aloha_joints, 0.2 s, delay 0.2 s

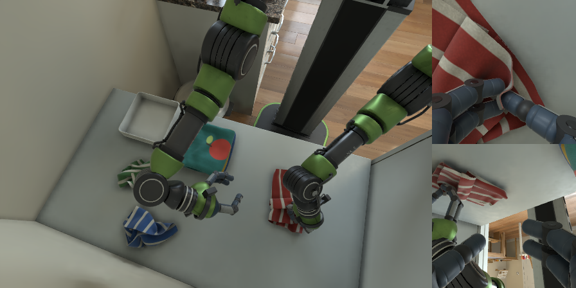R joints 8 43 37 59 -98 131, 594 -148 192, -60 43 -67, -54 -84 -6, 36, tips 0 -27 145, 12 26 147, -12 26 147. L joints -26 18 61 -44 -75 -89, 562 77 20, 3 3 -100, 57 82 4, 0, tips 0 5 140, 12 -8 143, -12 -6 143. Torso joints 768. Base. Camera 709 -109 831, -32 -20 -93, -43 90 -5
[-0.450, 0.314, 1.060, -0.760, -1.314, -1.553, 0.00, 0.000, 0.005, 0.140, 0.012, -0.008, 0.143, -0.012, -0.006, 0.143, 0.135, 0.744, 0.646, 1.025, -1.704, 2.280, 0.29, 0.000, -0.027, 0.145, 0.012, 0.026, 0.147, -0.012, 0.026, 0.147, 0.768, 0.000, 0.000, 0.000]

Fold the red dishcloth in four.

[-0.458, 0.312, 1.065, -0.759, -1.320, -1.549, 0.00, 0.000, -0.012, 0.130, 0.012, 0.007, 0.137, -0.012, 0.009, 0.136, 0.135, 0.744, 0.646, 1.025, -1.704, 2.279, 0.29, 0.000, -0.028, 0.146, 0.012, 0.027, 0.147, -0.012, 0.027, 0.147, 0.768, 0.000, 0.000, 0.000]
